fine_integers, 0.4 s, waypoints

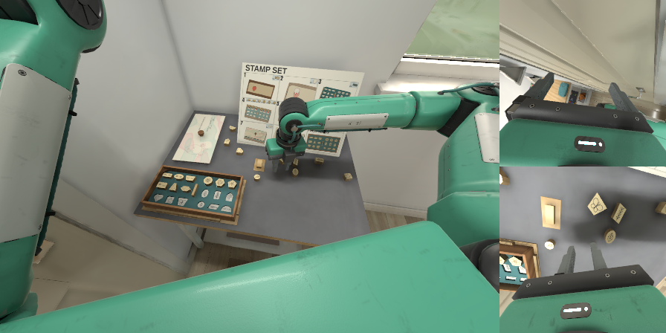R 470 -200 61, 0 1 -100, -3 -100 -1, 31. L 238 294 767, -39 76 -52, 68 -15 -72, 110. Base. Head -12 52. Camera 128 -17 545, 60 -13 -79, -21 -98 0
46958,-20010,6100,-31295,444,3,3101,23762,29429,76742,-18451,-10502,-565,11000,0,0,0,-2147,9077

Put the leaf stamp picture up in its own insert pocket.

46934,-26274,4364,-31039,4120,64,3101,23749,29412,76737,-18465,-10503,-564,11000,1,5,5,-2146,9077
